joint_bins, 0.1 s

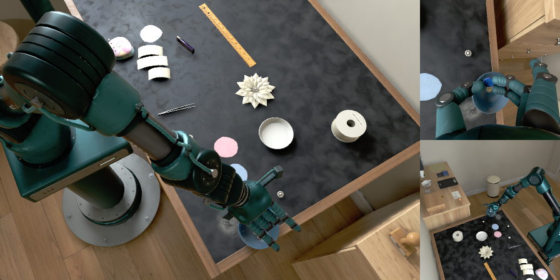R joints -37 36 114 -9 -3 38, 508 434 89, 34 45 -82, 93 -7 35, 13, tips 0 -19 129, 35 79 145, 12 12 131, -12 11 131, -35 86 142. Camera 583 220 962, -33 19 -92, 49 87 0

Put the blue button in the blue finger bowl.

135 131 133 121 111 130 0 128 128 128 128 128 128 128 128 128 128 128 128 128 128 128
